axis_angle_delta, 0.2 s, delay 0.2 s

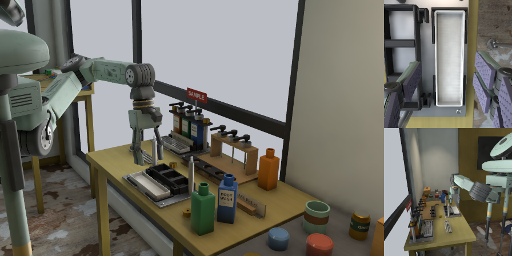R 472 -242 103, -6 -21 -98, -96 26 0, 61. Camera -271 -987 545, 75 59 -32, 62 -78 2

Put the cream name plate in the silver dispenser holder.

position: 2.5 -6.4 5.8; rotation: -0.99 0.15 0.02 2.3; gripper: 2.2
